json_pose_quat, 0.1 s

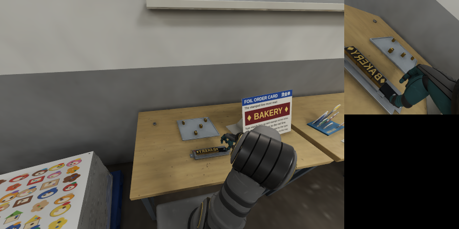R 370 -230 62, 0 11 -99, 100 3 0, 23, tips 13 15 104, 13 64 105, 5 37 62. Base. Camera 23 143 626, 76 -14 -63, -18 -98 0
{"arm": {"position": [0.370, -0.230, 0.062], "rotation": [0.038, -0.695, -0.717, -0.037], "gripper": 0.023, "thumb": [0.013, 0.015, 0.104], "index": [0.013, 0.064, 0.105], "middle": [0.005, 0.037, 0.062]}, "base": [0.000, 0.000, 0.000]}

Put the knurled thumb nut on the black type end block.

{"arm": {"position": [0.370, -0.230, 0.078], "rotation": [0.039, -0.695, -0.717, -0.037], "thumb": [0.013, 0.014, 0.104]}}
